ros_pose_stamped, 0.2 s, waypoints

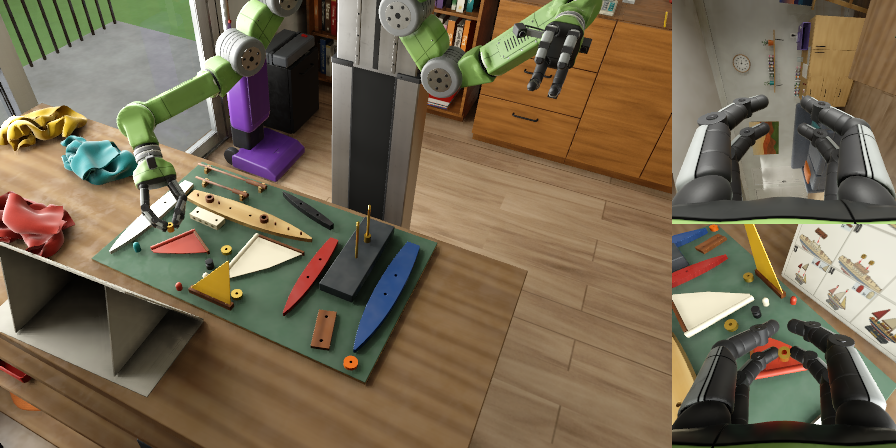R 620 -198 91, 50 62 -60, 79 -61 2, 8, tips 18 -12 146, 18 12 147, -18 13 147, -18 -14 147. L 339 479 495, 100 0 -8, -8 0 -100, 35, tips 18 26 147, 18 -25 146, -18 -25 146, -18 25 146. Base. Camera 1243 534 935, -65 -32 -69, -45 89 1
right_pose: {position: {x: 0.6200, y: -0.1985, z: 0.0914}, orientation: {x: -0.803, y: -0.397, z: -0.403, w: 0.189}}
right_gripper: {position: 0.0081}
right_thumb: {thumb_x: 0.0184, thumb_y: -0.0123, thumb_z: 0.1465}
right_index: {index_x: 0.0184, index_y: 0.0118, index_z: 0.1468}
right_middle: {middle_x: -0.0184, middle_y: 0.0134, middle_z: 0.1473}
right_ring: {ring_x: -0.0184, ring_y: -0.0137, ring_z: 0.1473}
left_pose: {position: {x: 0.3387, y: 0.4786, z: 0.4950}, orientation: {x: -0.521, y: 0.520, z: -0.479, w: 0.478}}
left_gripper: {position: 0.0347}
left_thumb: {thumb_x: 0.0184, thumb_y: 0.0255, thumb_z: 0.1466}
left_index: {index_x: 0.0184, index_y: -0.0252, index_z: 0.1463}
left_middle: {middle_x: -0.0184, middle_y: -0.0252, middle_z: 0.1463}
left_ring: {ring_x: -0.0184, ring_y: 0.0254, ring_z: 0.1465}
base: {forward: 0.0000, left: 0.0000, turn_left: 0.000}

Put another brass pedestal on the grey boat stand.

right_pose: {position: {x: 0.6015, y: -0.1459, z: 0.1067}, orientation: {x: -0.779, y: -0.448, z: -0.382, w: 0.215}}
right_gripper: {position: 0.0079}
right_thumb: {thumb_x: 0.0184, thumb_y: -0.0125, thumb_z: 0.1465}
right_index: {index_x: 0.0184, index_y: 0.0118, index_z: 0.1471}
right_middle: {middle_x: -0.0184, middle_y: 0.0077, middle_z: 0.1448}
right_ring: {ring_x: -0.0184, ring_y: -0.0069, ring_z: 0.1444}
left_pose: {position: {x: 0.3388, y: 0.4789, z: 0.4948}, orientation: {x: -0.521, y: 0.520, z: -0.479, w: 0.478}}
left_gripper: {position: 0.0346}
left_thumb: {thumb_x: 0.0184, thumb_y: 0.0259, thumb_z: 0.1465}
left_index: {index_x: 0.0184, index_y: -0.0256, index_z: 0.1462}
left_middle: {middle_x: -0.0184, middle_y: -0.0256, middle_z: 0.1462}
left_ring: {ring_x: -0.0184, ring_y: 0.0257, ring_z: 0.1465}
